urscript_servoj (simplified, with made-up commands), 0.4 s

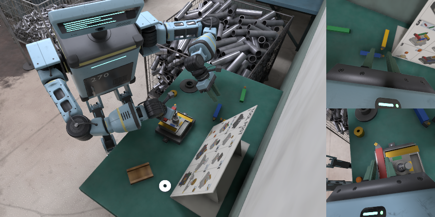R joints 95 1 -79 84 -85 67 -42, 393 187 78, -30 57 -76, 88 47 0, 25. L joints 115 77 -91 132 -130 88 89, 474 405 147, 54 34 -77, 54 -84 1, 33. Torso joints 426. Base. Camera 1042 -206 1003, -56 31 -76, 49 87 -1
right: servoj([1.6547, 0.0108, -1.3709, 1.4629, -1.4878, 1.1732, -0.7271])
right: rq_move(196)
left: servoj([2.0091, 1.3433, -1.5926, 2.3097, -2.2742, 1.5377, 1.5570])
left: rq_move(179)
set_torso([0.426])
set_base([0.000, 0.000, 0.0000])

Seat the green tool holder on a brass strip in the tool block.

right: servoj([1.7350, 0.0301, -1.3111, 1.4936, -1.4450, 1.2229, -0.6536])
left: servoj([1.9743, 1.3282, -1.5855, 2.2177, -2.2738, 1.6522, 1.7171])
set_base([0.000, 0.000, 0.0002])
